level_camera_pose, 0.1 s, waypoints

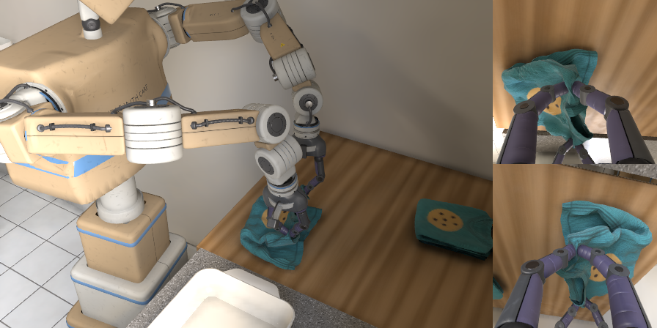R 94 740 783, 15 97 18, -91 7 40, 0, tips 0 -5 147, 0 10 148. L 141 739 926, 3 99 -14, 96 -7 -27, 0, tips 0 3 145, 0 -14 145. Base. Camera 1720, 0 58 81, 100 0 0
R524685446515597518409507540000t500500500i500500500 L535685482503599486596493473000t500500500i500500500 B500500500

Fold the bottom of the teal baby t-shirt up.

R516665448523596515407517532000t500535474i500451460 L528665484512598483593483469000t500470478i500545468
